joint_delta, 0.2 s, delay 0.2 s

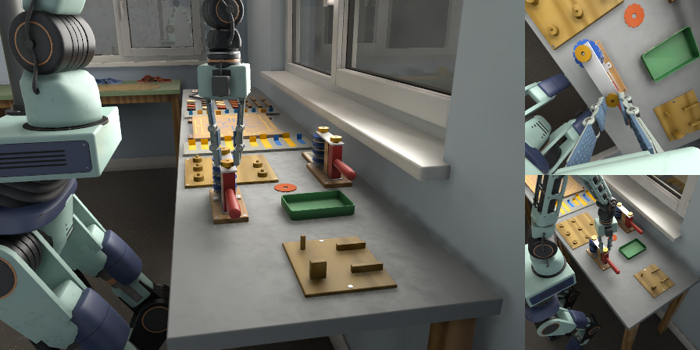R joints 21 13 24 140 -12 29 -62, 333 8 132, 0 0 -100, 97 -26 0, 27. Torso joints 335. Base. Camera 268 -857 384, 15 93 -33, 99 -16 -1

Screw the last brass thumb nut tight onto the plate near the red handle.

R400493395499545497945490 B500500500
